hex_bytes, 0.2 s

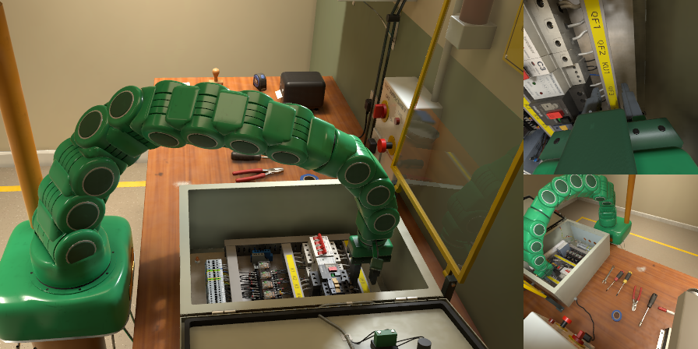R 295 938 928, 0 100 0, 99 0 13, 38. Camera 1007, 3 57 82, 100 -5 0

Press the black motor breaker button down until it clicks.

7F77E36E080A7F6801986
